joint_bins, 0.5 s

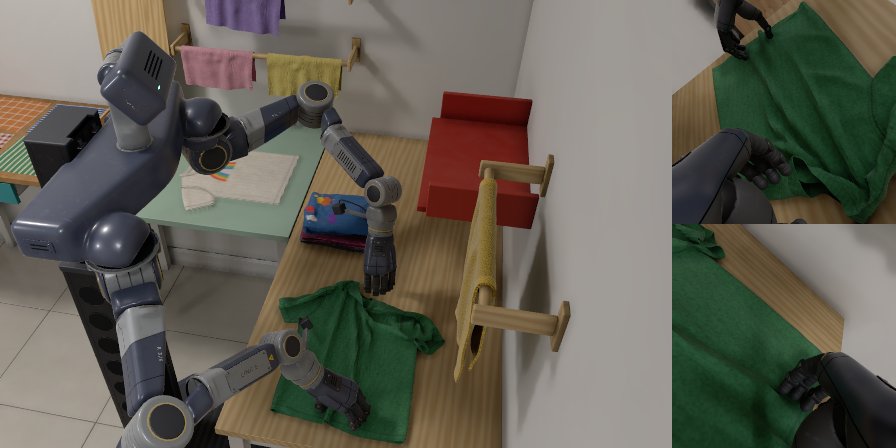R joints 57 72 -116 109 26 -58 76, 467 -189 815, 0 0 -100, 100 1 0, 64, tips 15 7 124, 21 85 125, 5 87 125, -12 80 122, -28 81 110. L joints 40 92 -108 82 113 -57 -51, 490 153 880, -3 25 -97, -9 96 25, 44, tips 15 -17 124, 21 -77 125, 4 -76 125, -12 -77 122, -27 -79 109. Torso joints 566. Base. Camera 591 -945 1982, -13 75 -64, 99 17 0

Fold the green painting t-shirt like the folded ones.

128 127 127 127 126 129 129 161 129 129 128 128 128 128 128 128 128 128 128 128 128 127 128 93 132 121 103 123 119 144 118 128 128 128 128 128 128 128 128 128 128 128 128 128 128 128 131 128 128 128
